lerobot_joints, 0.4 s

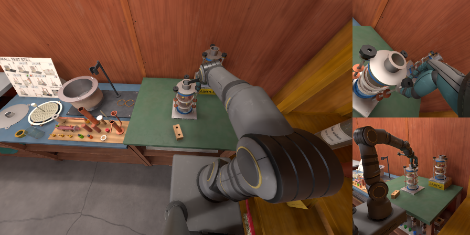R joints 21 -9 32 117 -8 29 16, 478 80 242, 9 -2 -100, 100 1 9, 16, tips 13 18 105, 13 55 105, 5 38 53. Torso joints 508. Base. Camera 9 163 666, 54 3 -84, 6 -100 0
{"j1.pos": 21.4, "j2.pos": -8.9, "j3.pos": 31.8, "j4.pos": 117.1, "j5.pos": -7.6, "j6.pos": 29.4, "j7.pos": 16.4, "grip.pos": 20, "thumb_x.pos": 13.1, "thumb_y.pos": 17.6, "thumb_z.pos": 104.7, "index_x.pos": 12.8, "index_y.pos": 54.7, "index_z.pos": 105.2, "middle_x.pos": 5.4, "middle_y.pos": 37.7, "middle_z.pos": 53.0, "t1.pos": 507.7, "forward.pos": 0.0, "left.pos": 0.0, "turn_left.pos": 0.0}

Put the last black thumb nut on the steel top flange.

{"j1.pos": 21.5, "j2.pos": -8.6, "j3.pos": 32.1, "j4.pos": 117.9, "j5.pos": -8.2, "j6.pos": 28.4, "j7.pos": 17.0, "grip.pos": 1, "thumb_x.pos": 13.7, "thumb_y.pos": 28.0, "thumb_z.pos": 102.9, "index_x.pos": 14.4, "index_y.pos": 46.0, "index_z.pos": 102.9, "middle_x.pos": 5.4, "middle_y.pos": 37.7, "middle_z.pos": 52.9, "t1.pos": 507.7, "forward.pos": 0.0, "left.pos": 0.2, "turn_left.pos": 0.0}
